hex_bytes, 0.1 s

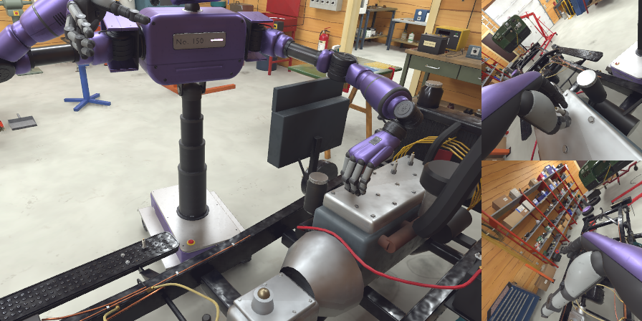R -357 184 1141, 80 27 -54, -59 14 -79, 168, tips 26 -19 216, 37 182 218, 7 183 219, -22 184 213, -49 181 180. L 505 773 1268, -2 100 -3, 92 2 39, 26, tips 26 -56 217, 37 -108 220, 7 -108 219, -22 -109 213, -48 -112 191. Camera 1677, 2 47 88, 100 -5 0

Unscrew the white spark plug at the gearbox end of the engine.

800800800800800800000800800800800800800800800800800800800800800800800800800800800800D8B800800800800800800800800800800800800800800800
